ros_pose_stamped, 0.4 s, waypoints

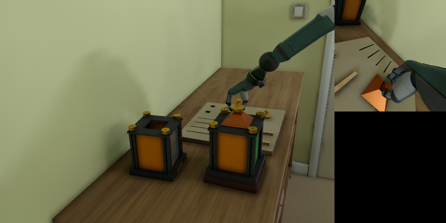R 310 -690 847, 0 0 -100, 32 -95 0, 14, tips 15 31 124, 24 60 126, 6 60 125. Base. Camera 1341 -48 1353, -65 -66 -38, -70 72 -6
pose: {position: {x: 0.3096, y: -0.6903, z: 0.8470}, orientation: {x: 0.987, y: 0.162, z: 0.000, w: 0.001}}
gripper: {position: 0.0140}
thumb: {thumb_x: 0.0147, thumb_y: 0.0310, thumb_z: 0.1241}
index: {index_x: 0.0236, index_y: 0.0603, index_z: 0.1256}
middle: {middle_x: 0.0060, middle_y: 0.0596, middle_z: 0.1254}
base: {forward: 0.0000, left: 0.0000, turn_left: 0.000}

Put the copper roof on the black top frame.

pose: {position: {x: 0.3096, y: -0.6902, z: 0.8796}, orientation: {x: 0.987, y: 0.162, z: 0.000, w: 0.001}}
gripper: {position: 0.0006}
thumb: {thumb_x: 0.0160, thumb_y: 0.0460, thumb_z: 0.1198}
index: {index_x: 0.0222, index_y: 0.0525, index_z: 0.1232}
middle: {middle_x: 0.0063, middle_y: 0.0526, middle_z: 0.1219}
